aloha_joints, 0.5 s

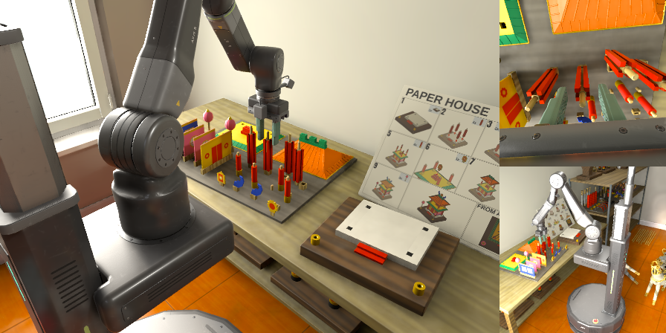R joints -18 42 99 0 39 14, 499 78 133, 0 0 -100, 7 -100 0, 43. Torso joints 416. Base. Camera -261 -605 651, 61 61 -52, 70 -72 -2
[-0.321, 0.740, 1.719, 0.001, 0.684, 0.251, 0.39, 0.416, 0.000, 0.000, 0.000]

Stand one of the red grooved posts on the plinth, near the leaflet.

[-0.320, 0.804, 1.725, 0.007, 0.612, 0.242, 0.39, 0.416, 0.000, 0.000, 0.000]
